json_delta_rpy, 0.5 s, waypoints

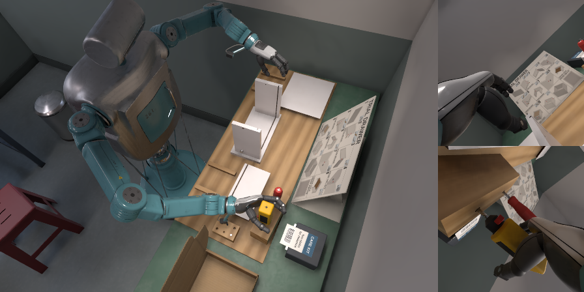R 722 -200 182, 96 -29 1, 29 96 0, 70, tips 15 5 124, 21 90 125, 4 89 125. L 519 305 304, 49 -9 -87, -85 15 -50, 66, tips 15 -6 125, 21 -87 125, 4 -87 125. Base. Camera 790 -505 1172, -32 42 -85, 89 45 -11

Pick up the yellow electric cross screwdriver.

{"right": {"position": {"x": 8.7, "y": -1.9, "z": 0.0}, "rotation": {"roll": 0.0, "pitch": 0.0, "yaw": -0.4}, "grip": 0.70, "thumb": {"thumb_x": 0.0, "thumb_y": 2.0, "thumb_z": 0.0}, "index": {"index_x": 0.0, "index_y": -3.0, "index_z": 0.0}, "middle": {"middle_x": 0.0, "middle_y": -2.0, "middle_z": 0.0}}, "left": {"position": {"x": -0.1, "y": -0.2, "z": 0.0}, "thumb": {"thumb_x": 0.2, "thumb_y": -0.4, "thumb_z": -0.8}, "index": {"index_x": -0.3, "index_y": -0.3, "index_z": 0.0}, "middle": {"middle_x": 0.0, "middle_y": 0.3, "middle_z": -0.5}}, "base": {"forward": 0.0, "left": -0.1, "turn_left": 0.0}}
